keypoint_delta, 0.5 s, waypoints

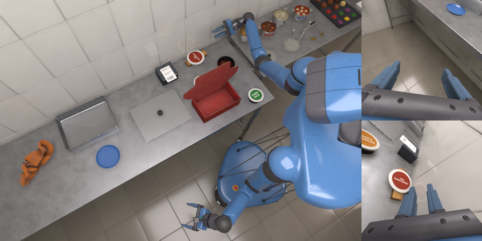R 195 1302 1159, -90 38 -20, -43 -80 42, 26. L 3 1388 53, -74 64 20, 26 0 97, 94. Base. Camera 1496, -2 92 39, 100 2 0

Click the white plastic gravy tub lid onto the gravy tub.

R474633447493494508504481462 L500500500 B500500500
